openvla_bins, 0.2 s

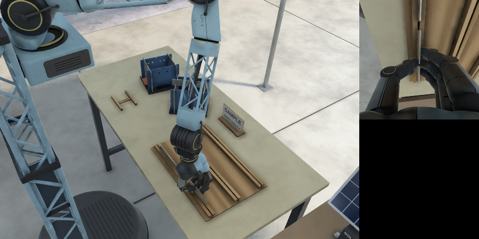R 58 255 1255, 13 71 69, 85 -44 29, 0, tips 0 -11 175, 30 7 178, 0 8 178, -30 9 178. Camera 1940, 0 -74 -67

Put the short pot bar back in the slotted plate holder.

128 129 129 128 128 128 0 128 128 128 128 128 128 128 128 128 128 128 128
